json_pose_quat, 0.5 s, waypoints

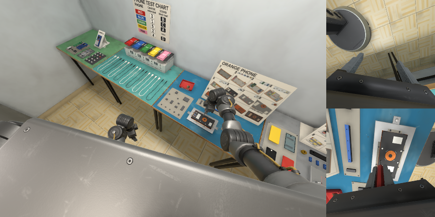R 609 -194 94, 0 0 -100, -100 -2 0, 16. L 309 288 64, 0 0 -100, 80 60 0, 94. Base. Camera 114 18 841, 50 13 -86, 26 -97 0
{"right": {"position": [0.609, -0.194, 0.094], "rotation": [0.000, -0.715, 0.699, -0.002], "gripper": 0.016}, "left": {"position": [0.309, 0.288, 0.064], "rotation": [0.001, 0.445, 0.896, 0.000], "gripper": 0.094}, "base": [0.000, 0.000, 0.000]}

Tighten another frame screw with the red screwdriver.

{"right": {"position": [0.613, -0.195, 0.090], "rotation": [0.001, -0.251, 0.968, 0.000], "gripper": 0.000}, "left": {"position": [0.309, 0.287, 0.063]}}
